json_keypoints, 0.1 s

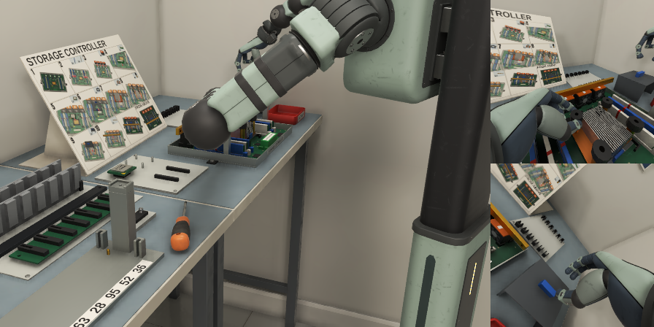R 672 -249 138, 1 -1 -100, 94 35 1, 28, tips 13 19 104, 20 60 106, 5 59 105, -8 34 55. L 525 21 62, 16 -75 -64, -98 -22 1, 2, tips 9 -32 102, 13 -57 105, 6 -37 55, -9 -34 50. Base. Camera -435 1052 481, 61 -71 -36, -75 -66 2
{"right": {"points": [671.2, -247.6, 257.6, 649.7, -257.0, 137.4, 695.1, -240.2, 137.7], "thumb": [13.0, 18.7, 104.5], "index": [20.0, 59.9, 105.9], "middle": [5.0, 59.5, 104.9], "ring": [-8.3, 33.8, 55.5]}, "left": {"points": [505.6, 111.7, 138.5, 514.0, 19.0, 62.0, 535.8, 23.8, 61.8], "thumb": [9.1, -32.0, 102.3], "index": [13.5, -57.0, 105.2], "middle": [5.7, -36.7, 54.5], "ring": [-8.8, -34.2, 49.9]}, "base": [0.0, 0.0, 0.000]}

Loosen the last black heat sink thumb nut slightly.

{"right": {"points": [671.7, -247.1, 257.2, 650.0, -256.7, 137.1, 695.7, -239.7, 137.4], "thumb": [12.8, 18.9, 104.5], "index": [20.0, 60.0, 105.9], "middle": [5.0, 59.5, 104.8], "ring": [-8.3, 33.8, 55.6]}, "left": {"points": [492.7, 109.5, 138.4, 518.7, 19.9, 62.3, 537.2, 27.5, 62.2], "thumb": [20.2, -68.8, 77.0], "index": [23.0, -11.6, 73.8], "middle": [5.7, -36.7, 54.0], "ring": [-8.8, -35.2, 48.4]}, "base": [0.1, 0.0, 0.000]}
